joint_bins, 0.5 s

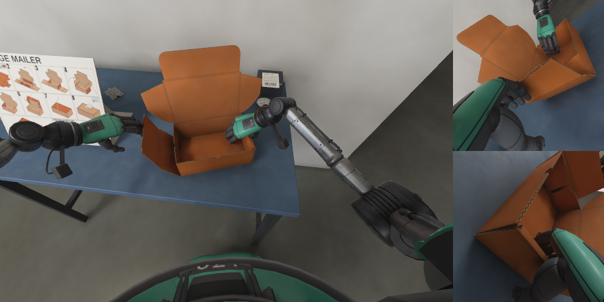R joints 34 25 -33 83 59 -68 -81, 540 -111 24, 40 -7 -92, -9 99 -11, 65, tips 15 7 124, 21 86 125, 4 87 125, -13 87 122, -28 89 109. L joints 12 66 -21 104 105 -39 -65, 484 256 112, 34 -19 -92, -43 84 -33, 65, tips 15 -7 124, 21 -87 125, 4 -86 125, -13 -87 122, -27 -89 109. Torso joints 304. Base. Head -5 50. Camera 102 -6 551, 59 -6 -81, -9 -100 1

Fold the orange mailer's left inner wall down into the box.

128 128 128 129 128 128 129 182 128 128 128 129 129 128 128 128 128 128 128 128 128 128 128 148 73 118 107 144 111 71 173 128 128 128 128 128 128 128 128 128 128 128 128 128 128 128 128 128 128 128 128 128
